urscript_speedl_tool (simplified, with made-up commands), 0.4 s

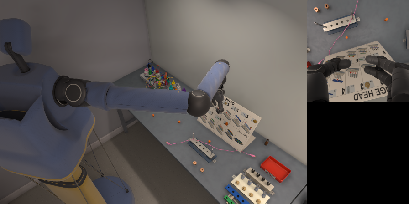R 320 1134 1042, -1 100 1, -31 -1 95, 34, tips 0 -29 158, 15 28 160, -15 28 160. Base. Camera 1402, -7 70 71, 99 10 0

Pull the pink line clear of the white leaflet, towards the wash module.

speedl(in_tool([-0.095, 0.006, -0.030, 0.00, 0.00, 0.71]), a=5)
rq_move(197)
set_thumb([0.000, 0.000, 0.000])
set_index([0.000, 0.000, 0.000])
set_middle([0.000, 0.000, 0.000])
set_base([0.000, 0.000, 0.000])
